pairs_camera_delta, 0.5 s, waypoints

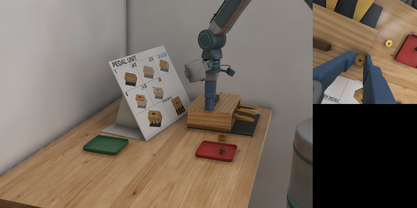R 195 11 1551, 0 96 29, -25 28 -93, 24. Base. Camera 561, 2 -95 -30

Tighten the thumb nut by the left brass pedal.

position x=-10 y=-3 z=+10 rotation rx=-0.2 ry=+65.1 rz=+20.2 grip=-4 | base forward=+0 left=+0 turn_left=+0.0
